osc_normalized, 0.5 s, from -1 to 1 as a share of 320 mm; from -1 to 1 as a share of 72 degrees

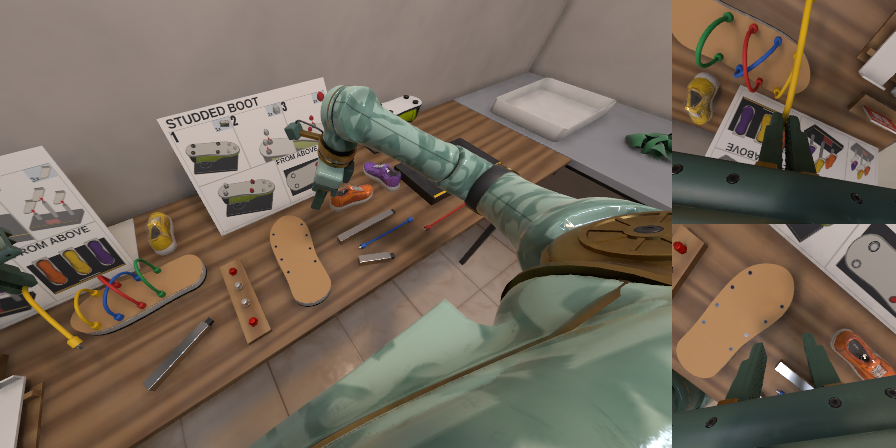R 485 -213 945, 23 21 -95, 78 -62 5, 40. L 538 289 985, 23 6 -97, -25 97 0, 5. Base. Camera 144 -41 1329, 52 -33 -79, -54 -84 0

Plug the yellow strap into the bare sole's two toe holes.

[0.008, 0.046, -0.028, -0.012, -0.004, 0.000, 0.28, -0.033, -0.301, 0.098, -0.114, 0.240, 0.267, 1.00, 0.000, 0.000, 0.000]
